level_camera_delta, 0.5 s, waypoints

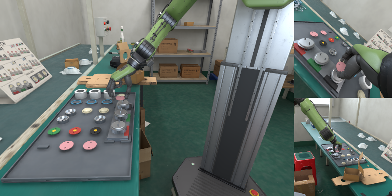R -112 309 673, -6 100 -4, -95 -7 -31, 37, tips 15 21 125, 23 73 125, 6 73 125, -10 41 62. Base. Camera 1150, 1 43 90, 100 -1 0

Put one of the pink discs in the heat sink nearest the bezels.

R510508510500500498485t500504500i500499500m500498499r500500500
